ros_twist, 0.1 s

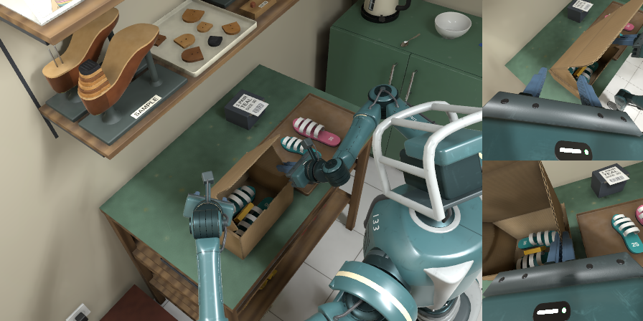R 479 -79 173, 86 0 -50, 0 -100 -1, 3. L 500 201 316, 54 -53 -65, -82 -50 -28, 60. Base. Camera -31 607 1250, 45 -45 -77, -78 -62 -9

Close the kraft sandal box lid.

right_twist: {linear: {x: 0.000, y: 0.000, z: 0.000}, angular: {x: 0.00, y: 0.00, z: 0.00}}
right_gripper: {position: 0.005}
left_twist: {linear: {x: 0.036, y: -0.023, z: 0.068}, angular: {x: 0.36, y: -0.25, z: -0.62}}
left_gripper: {position: 0.060}
cmd_vel: {linear: {x: 0.000, y: 0.000}, angular: {z: 0.00}}
